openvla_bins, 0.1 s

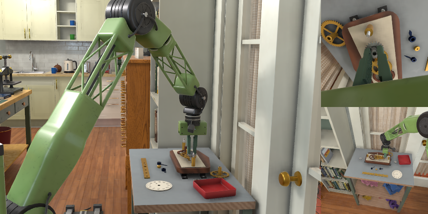R 130 197 1530, -2 99 17, -99 0 -11, 13. Base. Camera 526, 1 -99 -16

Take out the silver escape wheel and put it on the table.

128 121 127 128 128 128 18 128 128 128
